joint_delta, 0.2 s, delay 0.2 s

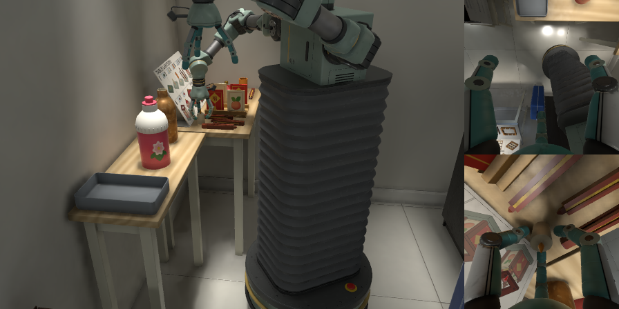R joints -1 89 -38 98 -115 61 93, 284 -571 782, 0 0 -100, 14 99 0, 47, tips 0 -31 147, 27 15 147, -27 16 147. L joints 118 22 -90 95 -104 121 -56, 448 68 1203, 0 0 -100, 0 -100 0, 142, tips 0 82 147, 71 -41 147, -71 -41 147. Torso joints 398. Base. Camera 789 1143 1465, -32 -83 -45, -93 37 -2

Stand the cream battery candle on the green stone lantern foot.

R500500500498504500497485t500510500i492495500m508495500 B500500500
